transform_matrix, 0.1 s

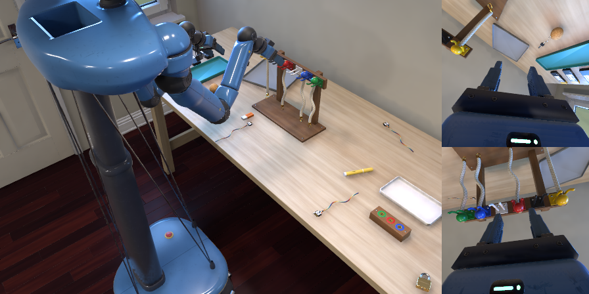R 675 -24 334, 68 -1 -73, 1 100 0, 55. L 556 250 303, 67 5 -74, -41 86 -31, 55. Base. Camera -428 -1221 1288, 41 63 -66, 80 -60 -7
right matrix: -0.729 0.014 0.685 0.675 0.014 1.000 -0.006 -0.024 -0.685 0.005 -0.729 0.334; gripper: 0.055
left matrix: -0.621 -0.408 0.670 0.556 -0.508 0.860 0.053 0.250 -0.597 -0.308 -0.741 0.303; gripper: 0.055
base: 0.000 0.000 0.000

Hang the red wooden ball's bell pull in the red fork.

right matrix: -0.731 0.015 0.683 0.634 0.014 1.000 -0.007 -0.037 -0.683 0.004 -0.731 0.355
left matrix: -0.620 -0.408 0.670 0.556 -0.508 0.860 0.053 0.249 -0.598 -0.308 -0.740 0.303
